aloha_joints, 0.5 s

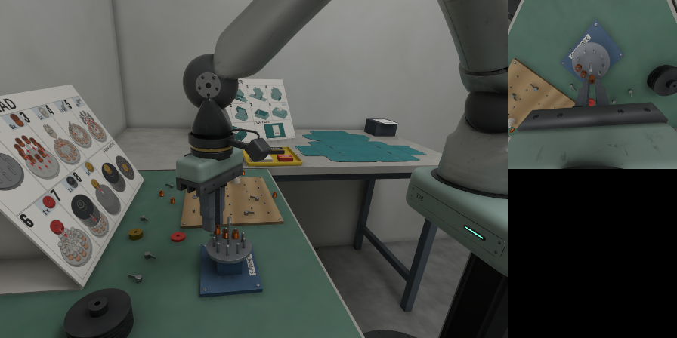R joints -17 42 -16 95 15 45 33, 590 59 881, 0 0 -100, 62 78 0, 11. Torso joints 529. Base. Camera 588 476 1133, -14 -93 -35, -99 14 4
[-0.303, 0.739, -0.274, 1.666, 0.264, 0.777, 0.579, 0.10, 0.529, 0.000, 0.000, 0.000]

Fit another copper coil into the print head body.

[-0.301, 0.756, -0.271, 1.667, 0.271, 0.761, 0.583, 0.24, 0.530, 0.000, 0.000, 0.000]
